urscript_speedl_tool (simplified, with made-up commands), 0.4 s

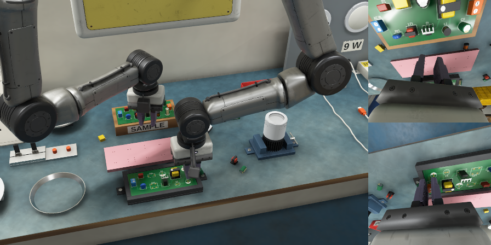R 16 837 822, 0 100 0, -97 0 -23, 11. L -104 810 997, 0 100 0, 99 0 -11, 23. Base. Camera 1703, 0 64 77, 100 0 0

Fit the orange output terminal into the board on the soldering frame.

right: speedl(in_tool([0.001, 0.000, 0.010, 0.00, 0.02, 0.00]), a=5)
right: rq_move(255)
left: speedl(in_tool([0.000, 0.000, 0.000, 0.00, 0.00, 0.00]), a=5)
left: rq_move(193)
set_base([0.000, 0.000, 0.000])
